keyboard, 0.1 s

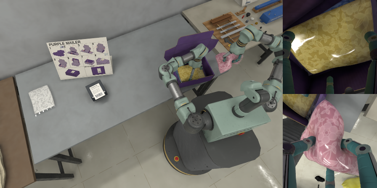R 621 963 739, 0 100 0, 96 0 27, 45, tips 0 -40 147, 22 13 148, -22 14 148. L 393 1122 743, 0 100 0, 96 0 27, 142, tips 0 84 146, 73 -42 146, -73 -42 146. Base. Camera 1978, 0 90 43, 100 0 0

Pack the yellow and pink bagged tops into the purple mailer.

R> a2 x15 L> a3 r19 s1
